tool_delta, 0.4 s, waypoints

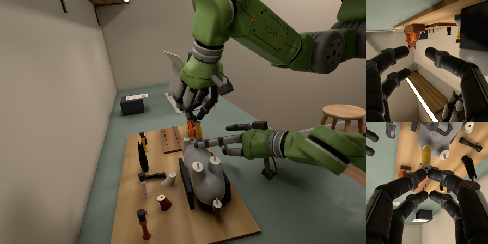R 5 185 506, -24 90 36, -85 -2 -52, 0, tips 18 -7 147, 18 9 147, -18 11 147, -18 -6 147. L 79 280 526, -63 22 74, -77 -7 -64, 21, tips 18 4 145, 18 -33 147, -18 -33 146, -18 107 125. Base. Camera 359, -5 38 92, 99 12 0

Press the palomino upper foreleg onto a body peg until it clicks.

R502501506501500500500t500506499i500492498m500491498r500507497 L512497501501500491501t500500500i500500500m500500500r500500500 B500500500
